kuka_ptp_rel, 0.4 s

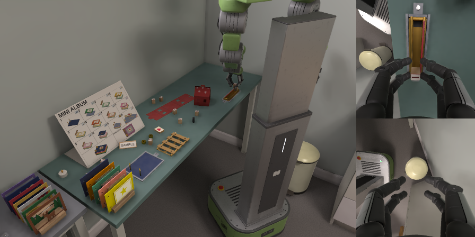R joints 69 -25 63 54 37 -113 48, 213 -545 90, 0 0 -100, 16 -99 0, 39, tips 18 -28 147, 18 27 147, -18 27 146, -18 -27 147. L joints -40 14 24 53 144 111 35, 448 -112 74, 0 0 -100, 85 52 0, 17, tips 18 17 147, 18 -16 146, -18 -17 147, -18 17 147. Torso joints 842. Base. Camera -915 881 925, 76 -32 -56, -40 -92 -2

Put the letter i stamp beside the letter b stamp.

R: PTP_REL {A1 0.04, A2 -0.18, A3 0.09, A4 0.14, A5 0.03, A6 -0.04, A7 -0.02}
R: GRIP(39.3)
L: PTP_REL {A1 -0.05, A2 3.87, A3 -3.92, A4 -3.59, A5 2.56, A6 -5.17, A7 2.61}
